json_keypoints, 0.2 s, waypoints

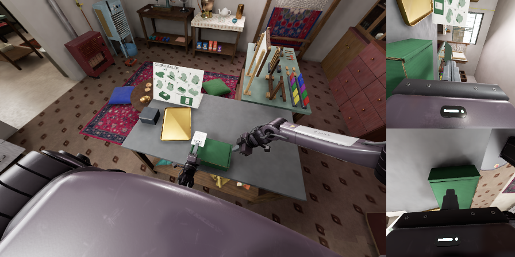R 496 -94 922, -2 35 -94, -100 -6 0, 0. L 448 119 922, 100 6 0, 0 0 100, 0. Base. Head 20 56. Camera 122 24 1604, 52 19 -83, 34 -94 0
{"right": {"points": [498.8, -135.5, 1034.6, 506.1, -92.9, 922.2, 486.1, -94.1, 922.2]}, "left": {"points": [328.1, 111.6, 922.5, 448.0, 118.6, 932.0, 447.9, 118.6, 912.0]}, "base": [0.0, 0.0, 0.000], "head": [0.347, 0.976]}

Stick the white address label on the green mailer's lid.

{"right": {"points": [505.8, -95.5, 1039.4, 513.5, -62.3, 923.9, 493.5, -63.3, 924.0]}, "left": {"points": [319.9, 63.6, 914.6, 439.8, 69.4, 924.1, 439.7, 69.4, 904.1]}, "base": [0.0, 0.0, -0.001], "head": [0.346, 0.976]}
